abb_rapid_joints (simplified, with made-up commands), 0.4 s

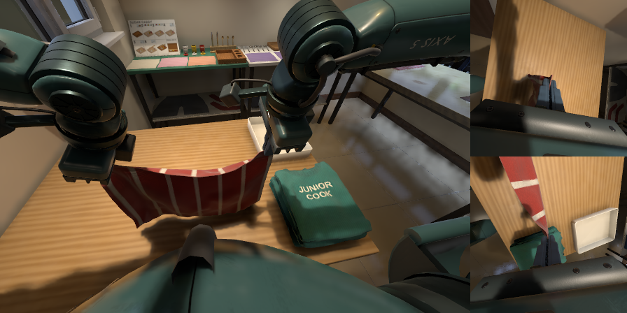R joints 123 43 -99 131 -78 84 -3, 352 -129 1071, 26 0 -97, 97 -1 26, 2. L joints 131 34 -112 131 101 -99 -4, 350 195 1071, 26 46 -85, 96 -8 25, 2. Torso joints 387. Base. Head -10 46. Camera 109 -14 1316, 68 -12 -72, -17 -99 0
T_ROB_R: MoveAbsJ [122.6,42.9,-99.3,130.9,-78.3,84.0,-2.8], v10, fine, tool0;
T_ROB_R: g_MoveTo 1.8;
T_ROB_L: MoveAbsJ [131.0,33.7,-111.8,130.6,101.2,-98.6,-3.8], v10, fine, tool0;
T_ROB_L: g_MoveTo 2.0;
Set_torso [387.3];
Set_base [0.0,0.0,0.0];
Set_head [-9.9,46.1];

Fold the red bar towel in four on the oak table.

T_ROB_R: MoveAbsJ [121.1,39.4,-100.0,131.6,-78.4,82.2,1.0], v80, fine, tool0;
T_ROB_R: g_MoveTo 0.6;
T_ROB_L: MoveAbsJ [129.6,39.6,-114.1,134.5,98.7,-97.6,-5.0], v100, fine, tool0;
T_ROB_L: g_MoveTo 0.9;
Set_base [0.0,-0.1,0.0];
